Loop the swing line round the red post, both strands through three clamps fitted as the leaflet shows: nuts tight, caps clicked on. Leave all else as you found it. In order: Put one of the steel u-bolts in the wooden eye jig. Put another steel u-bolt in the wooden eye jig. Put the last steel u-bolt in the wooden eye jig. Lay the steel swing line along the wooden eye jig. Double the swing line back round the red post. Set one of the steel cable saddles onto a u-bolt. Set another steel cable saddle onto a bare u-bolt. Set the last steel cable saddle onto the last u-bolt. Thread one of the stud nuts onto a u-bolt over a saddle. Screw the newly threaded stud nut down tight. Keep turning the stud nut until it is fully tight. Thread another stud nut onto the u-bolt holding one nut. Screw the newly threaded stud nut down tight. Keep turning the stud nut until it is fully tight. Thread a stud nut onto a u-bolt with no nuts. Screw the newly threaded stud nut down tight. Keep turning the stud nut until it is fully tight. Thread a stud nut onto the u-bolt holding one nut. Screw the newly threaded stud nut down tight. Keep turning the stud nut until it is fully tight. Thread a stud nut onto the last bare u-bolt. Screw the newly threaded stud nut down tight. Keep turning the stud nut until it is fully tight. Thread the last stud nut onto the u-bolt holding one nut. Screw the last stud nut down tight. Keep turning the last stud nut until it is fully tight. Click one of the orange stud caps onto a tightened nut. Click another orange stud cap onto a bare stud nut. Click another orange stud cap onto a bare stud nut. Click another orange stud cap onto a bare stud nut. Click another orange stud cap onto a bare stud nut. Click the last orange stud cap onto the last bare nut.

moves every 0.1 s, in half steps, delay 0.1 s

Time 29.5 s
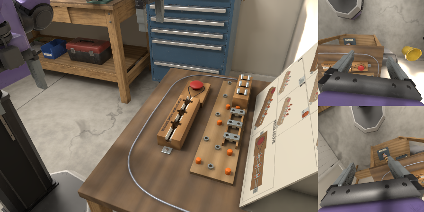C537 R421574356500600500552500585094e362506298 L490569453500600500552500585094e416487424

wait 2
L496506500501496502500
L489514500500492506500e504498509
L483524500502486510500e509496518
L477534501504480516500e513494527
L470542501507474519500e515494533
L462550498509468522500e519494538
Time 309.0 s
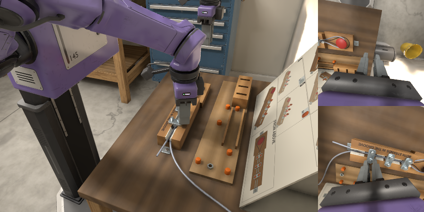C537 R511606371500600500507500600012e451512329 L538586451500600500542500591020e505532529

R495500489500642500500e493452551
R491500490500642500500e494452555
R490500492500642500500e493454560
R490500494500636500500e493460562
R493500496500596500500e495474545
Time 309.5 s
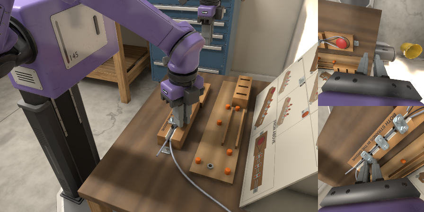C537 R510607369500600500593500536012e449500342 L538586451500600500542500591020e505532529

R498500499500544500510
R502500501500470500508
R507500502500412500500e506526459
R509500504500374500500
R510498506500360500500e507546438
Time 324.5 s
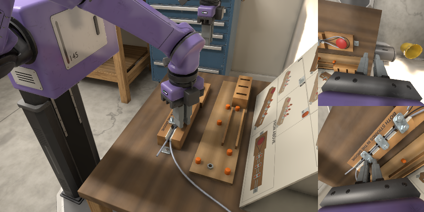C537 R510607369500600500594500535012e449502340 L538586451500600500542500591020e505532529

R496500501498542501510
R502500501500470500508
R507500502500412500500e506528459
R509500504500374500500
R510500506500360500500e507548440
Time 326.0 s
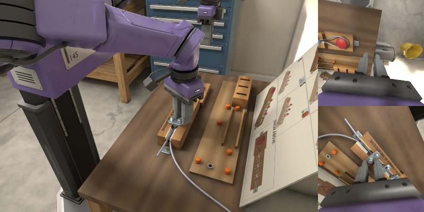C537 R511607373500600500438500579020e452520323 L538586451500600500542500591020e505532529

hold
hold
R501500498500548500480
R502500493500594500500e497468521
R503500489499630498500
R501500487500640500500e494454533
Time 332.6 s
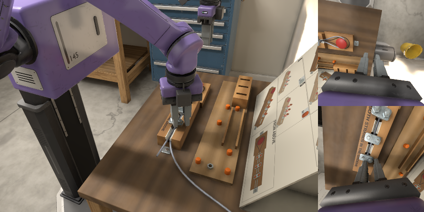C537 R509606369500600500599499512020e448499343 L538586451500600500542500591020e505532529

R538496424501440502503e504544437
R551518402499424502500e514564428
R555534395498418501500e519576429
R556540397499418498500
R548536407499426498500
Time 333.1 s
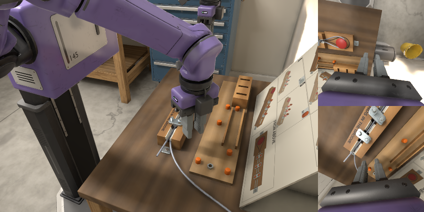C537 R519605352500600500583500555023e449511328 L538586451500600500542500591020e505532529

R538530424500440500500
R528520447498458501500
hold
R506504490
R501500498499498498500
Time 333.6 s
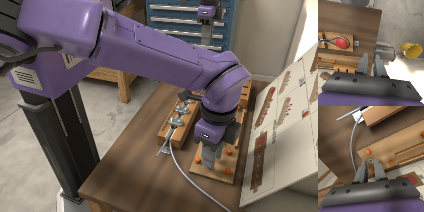C537 R525611339499600500559500581023e451519324 L538586451500600500542500591020e505532529

hold
R500500500
hold
hold
R490510509
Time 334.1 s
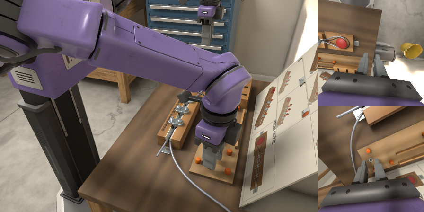C537 R526611339500600500558500581023e451519323 L538586451500600500542500591020e505532529

R481522515
R481530515
R489528507e500510494
hold
R498510501
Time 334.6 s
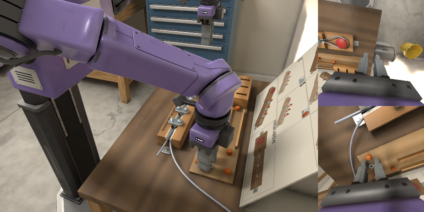C537 R523615341500600500558500581023e451520323 L538586451500600500542500591020e505532529

hold
hold
hold
R500498500500502500477
hold
hold
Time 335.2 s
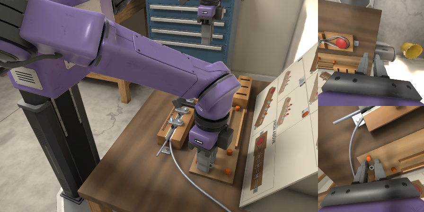C537 R523616341500600500559500581012e451520323 L538586451500600500542500591020e505532529

R500500500
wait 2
R500474500500498500500
R499448502500494500500
R492422519500476500500
R482416540500454500500e470468497
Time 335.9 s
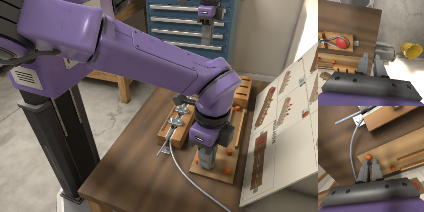C537 R523611341500600500558500582012e449517323 L538586451500600500542500591020e505532529

R474434558500430500500e475480492
R469460570500414500500e483494490
R466484575501406502500e494502491
R464496578501402502500e500508494
R464500578500402500500e505512495
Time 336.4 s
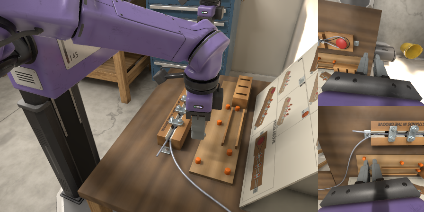C537 R518600353500600500514500599012e446515322 L538586451500600500542500591020e505532529

R465500579500402500500e507514496
R465500579500404500500e510514499
R466502577500406500500e515516502
R469504570500414500500e516516504
R474508558500426500500e516516504
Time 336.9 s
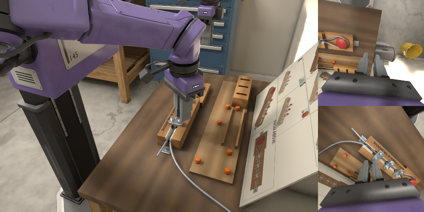C537 R510600369500600500445500584012e447517321 L538586451500600500542500591020e505532529

R483506538500452500500e511512503
R492504519
hold
hold
hold
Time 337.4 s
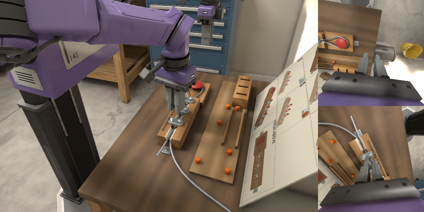C537 R507601377500600500420500560012e449519322 L538586451500600500542500591020e505532529

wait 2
R491504488
R482506478
R475510467
R473510468
R482514478501500502500
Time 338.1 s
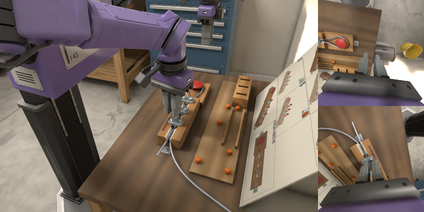C537 R504602373501600500420501560012e447519319 L538586451500600500542500591020e505532529

R491516488
R497516497
R500516500
hold
hold
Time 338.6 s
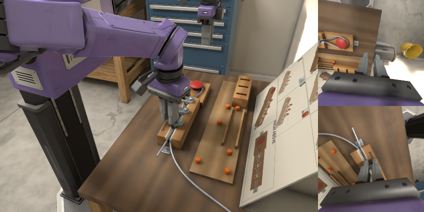C537 R502606371500600500420500560012e445520317 L538586451500600500542500591020e505532529

hold
hold
R497502503500544500500e500490506
R493502506500586500500
R494502510500622500500e501458529
R495502512500632500500e503452536
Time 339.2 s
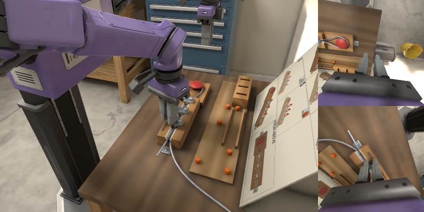C537 R502606372500600500434500575012e445519318 L538586451500600500542500591020e505532529

R497502513500634500500e505450542
R499502513500634500500e504450548
R501502512501634502500
R505502511502634501500
R507502511500634500500e506454563
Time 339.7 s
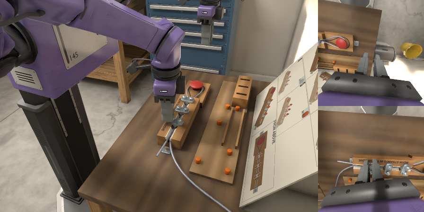C537 R501606374500600500525500597012e446508328 L538586451500600500542500591020e505532529

R508502508500634500500
R510502506500634500500
R512502505500626500500e503464567
R509502502500590500500
R504502501499540498510
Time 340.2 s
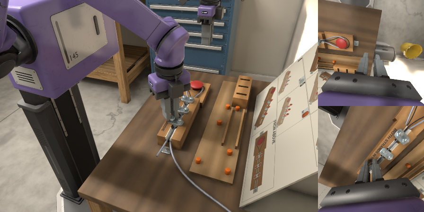C537 R503606376500600500594500534012e447499342 L538586451500600500542500591020e505532529

R498502499500470500508
R493500496500410500500e497524449
R490498492500374500500
R489500490500360500500e494546421
R491500490500358500500e495550427
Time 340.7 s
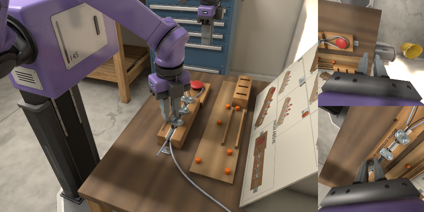C537 R502606375500600500579500561020e446502335 L538586451500600500542500591020e505532529

R495500489500358500500e496554429
R497500488500358500500e496554437
R499500488500358500500e495556443
R501500487500358500500e495556450
R503500487500364500500e497554457
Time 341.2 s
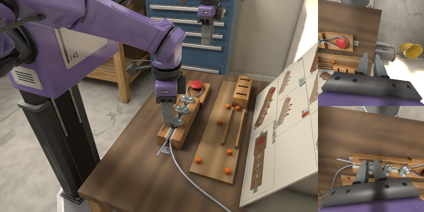C537 R501606373500600500497500600020e446512324 L538586451500600500542500591020e505532529

R504500491500404500500
R501500496500456500480
R499500504500530500500
R496500509500588500500e503466526
R497500511500626500500e504452540
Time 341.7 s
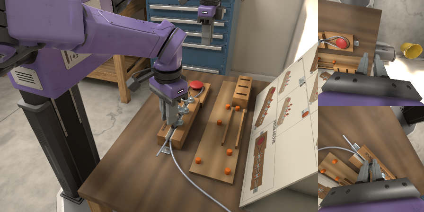C537 R502606372500600500444500583012e445518319 L538586451500600500542500591020e505532529

R497500513500640500500e504448547
R501500512500642500500e504446555
R503500512500642500500e506446561
R507500511500642500500e505450565
R508500508500644500500e506452569
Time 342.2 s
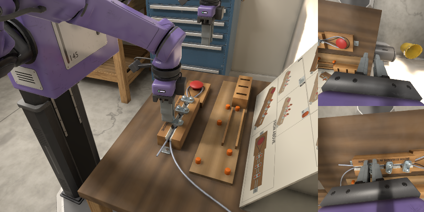C537 R501606374500600500537500593012e446507329 L538586451500600500542500591020e505532529

R510500508500644500500e505456573
R512500505500636500500e504460571
R509500502500596500500
R504500499499544498510
R497500497499470498508
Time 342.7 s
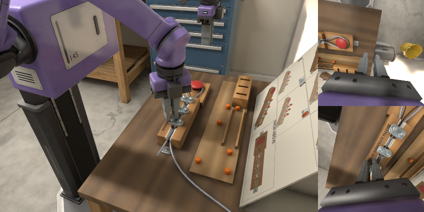C537 R503606376500600500598500521012e447498343 L538586451500600500542500591020e505532529

R491500496500412500500e496524452
R488500495500374500500e496540429
R490500492500360500500e496548422
R493500489500358500500e495550427
R495500489500358500500e495552433
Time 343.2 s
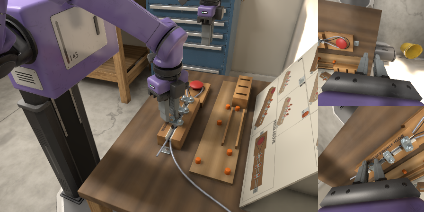C537 R502606375500600500573500569020e446503335 L538586451500600500542500591020e505532529

R495500489500358500500e496556439
R499500488500356500500e495556443
R501500487500356500500e497558449
R503500487500364500500e498554459
R504500491500404500500e499538473
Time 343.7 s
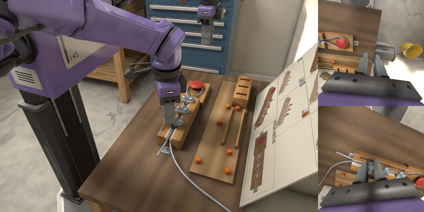C537 R501606373500600500466500594020e446517320 L538586451500600500542500591020e505532529

R501500496500458500480e499516490
R499500504500530500500
R496500509500588500500e503464526
R497500511500626500500e504450540
R497500513500640500500e504448548
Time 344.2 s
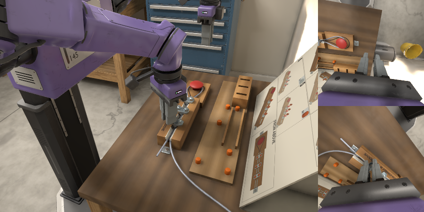C537 R501606372500600500465500594012e446514322 L538586451500600500542500591020e505532529

R501500512500642500500e504446555
R503500512500642500500e505448559
R507500511500642500500e507450564
R508500508500644500500e506452569
R510500508500644500500e505454573
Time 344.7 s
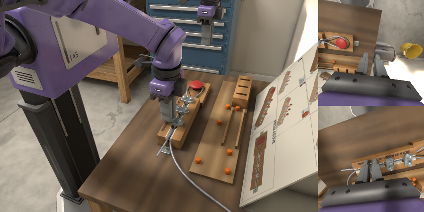C537 R502606375500600500555500584012e446505331 L538586451500600500542500591020e505532529

R512500505500636500500e504460569
R509500502500596500500
hold
hold
R500500500500504500500
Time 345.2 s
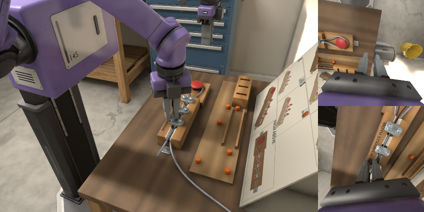C537 R503606376500600500599500515012e447498344 L538586451500600500542500591020e505532529

hold
hold
hold
R496500499500452500510
R491500496500406500508e495526448
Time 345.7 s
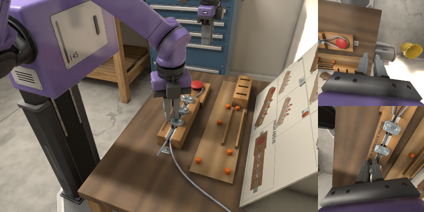C537 R503606376500600500599500514012e447498343 L538586451500600500542500591020e505532529

R488500493502370499500e493540427
R489500490502360499500e494546423
R491500490500358500500e496550429
R495500489500358500500e495552435
R497500488500358500500e494556439
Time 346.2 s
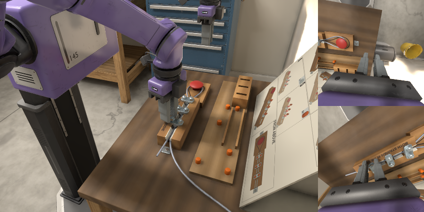C537 R502606375500600500557500582020e446505331 L538586451500600500542500591020e505532529

R499500488500358500500e496556445
R501500487500358500500e495556450
R503500487500364500500e498552459
R504500491500404500500e499538471
R501500496500456500480
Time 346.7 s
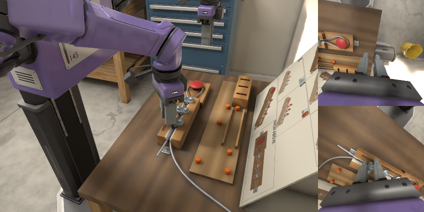C537 R501606372500600500450500586020e446519318 L538586451500600500542500591020e505532529

R499500504500530500500
R496500509500588500500e501464527
R497500511500626500500e502450541
R497500513500640500500e502446547
R501500512500642500500e505446552
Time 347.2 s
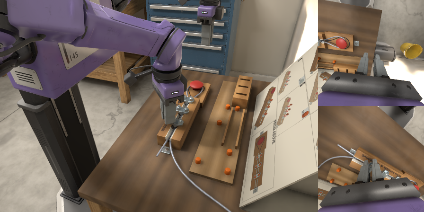C537 R501606373500600500485500599012e446512323 L538586451500600500542500591020e505532529

R503500512500642500500e505446559
R507500511500642500500e507448564
R508500508500644500500e506452569
R510500508500644500500e504456571
R512500505500636500500e504462569
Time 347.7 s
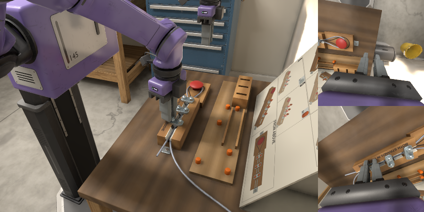C537 R502606376500600500578500562012e447502337 L538586451500600500542500591020e505532529

R509500502500596500500
R504500499500544500510
R497500497500470500508
R491500496500412500500e498524453
R488500495500374500500e497538433
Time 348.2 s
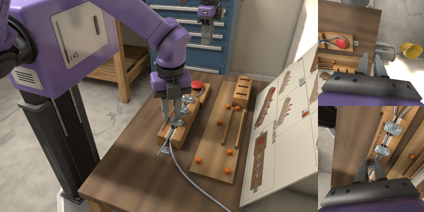C537 R503606376500600500596500526020e447500340 L538586451500600500542500591020e505532529

R490500492499360498500e495546427
R493500489499358498500e494550429
R495500489500358500500e495554433
R497500488500358500500e496556439
R499500488500356500500e496556445
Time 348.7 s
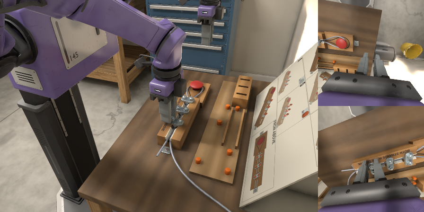C537 R501606374500600500538500592020e446508328 L538586451500600500542500591020e505532529

R501500487500356500500e496556452
R503500487500364500500e498554459
R502500491500404500500e500538475
R501500496500458500480e499516490
R499500502500530500500
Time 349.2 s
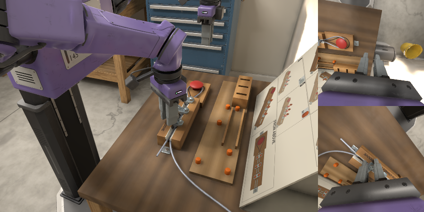C537 R502606372500600500441500581020e446520318 L538586451500600500542500591020e505532529

R496500509500588500500e503466526
R497500511498626501500e504452538
R497500513498640501500e506446546
R501500512500642500500e505446552
R503500512500642500500e505446559
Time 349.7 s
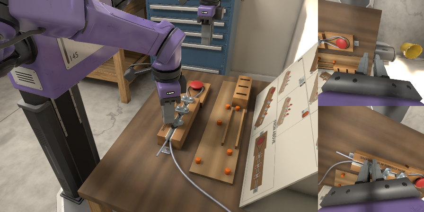C537 R501607374500600500506500600012e446511326 L538586451500600500542500591020e505532529

R507500511500642500500e504448563
R508500508500644500500e505450567
R510500508500644500500e504454571
R512500505499636498500e504460569
R509500502499596498500e501472549
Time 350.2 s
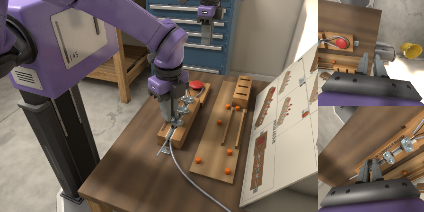C537 R503607376500600500590500544012e447500340 L538586451500600500542500591020e505532529

R504500499499544498510
R498500499500470500508
R491500496500412500500e498526453
R488500495500374500500e497540433
R490500492500360500500e495548425
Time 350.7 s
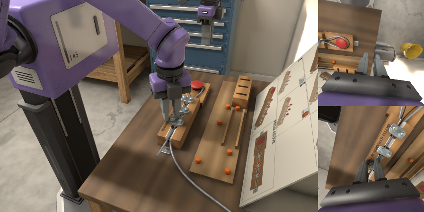C537 R503607376500600500594500534020e447500340 L538586451500600500542500591020e505532529

R493500489500358500500e494550431
R495500489500358500500e495554435
R497500488500358500500e495554441
R499500488500356500500e496556445
R501500487500356500500e496556452
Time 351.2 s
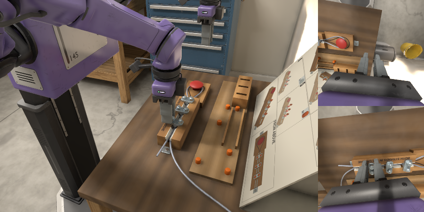C537 R501607374500600500508500600020e446513323 L538586451500600500542500591020e505532529

R503500487500366500500e498554459
R502500491500404500500e497538474
hold
hold
hold
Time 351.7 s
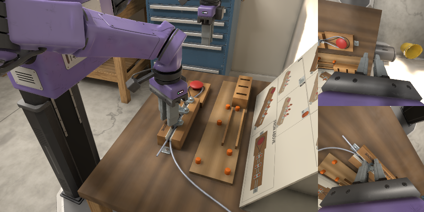C537 R502607372500600500439500579020e445520318 L538586451500600500542500591020e505532529

R500500500
hold
R501500502500524500480
R498500507500568500500e503472520
R496500509500610500500
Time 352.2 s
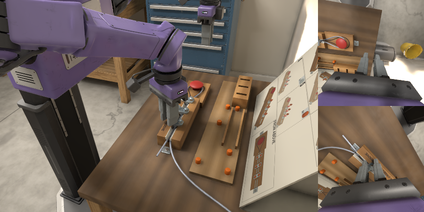C537 R502607372500600500449500586012e446519319 L538586451500600500542500591020e505532529

R497500513500634500500e505448542
R499500513500642500500e504448548
R501500512500644500500e505450552
R505500511500644500500e506448561
R507500511500642500500e507450564
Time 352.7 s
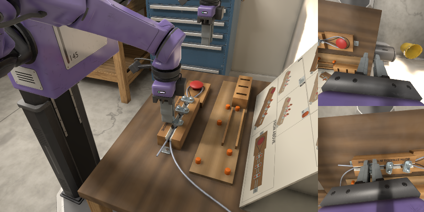C537 R501607375500600500546500589012e447507329 L538586451500600500542500591020e505532529

R510500508500642500500e506452569
R512500505500642500500e504456571
R511500501500618500500e502466562
R506500500500574500500e499480537
R500500500500508500510
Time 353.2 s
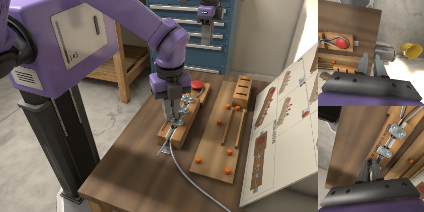C537 R503607376500600500598500517012e447499342 L538586451500600500542500591020e505532529

R493500498500438500508
R490500494500390500500e497532441
R490500492500364500500e495544427
R491500490500358500500e495550425
R493500489500358500500e494552431
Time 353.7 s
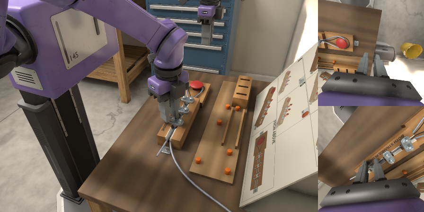C537 R502607375500600500572500569020e447503335 L538586451500600500542500591020e505532529

R495500489500358500500e494554437
R497500488500358500500e495556443
R499500488500358500500e495556450
R503500487500358500500e497556455
R503500489500382500500e498546468
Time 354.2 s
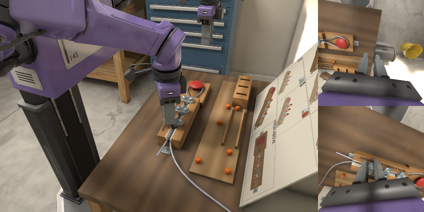C537 R501607373500600500467500594020e446517320 L538586451500600500542500591020e505532529

R502500493500426500500
R500500500500494500480
R498500507500562500500e503476518
R497500511500610500500
R497500513500634500500e505448542
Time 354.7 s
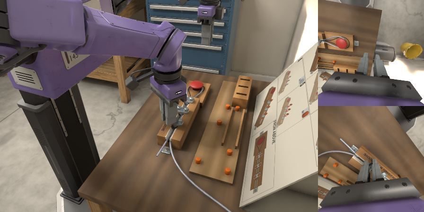C537 R501607372500600500466500594012e446517320 L538586451500600500542500591020e505532529

R499500513500642500500e504446548
R501500512500644500500e505448552
R505500511500644500500e505448559
R507500511500642500500e507450564
R510500508500642500500e506452569
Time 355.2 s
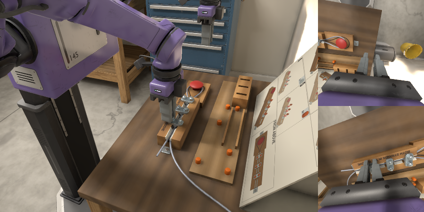C537 R502607375500600500556500583012e447508329 L538586451500600500542500591020e505532529

R512500505500642500500e504454571
R511500501500618500500e503464559
R506500500500574500500e501480537
R500500500500506500510
R493500498500438500508
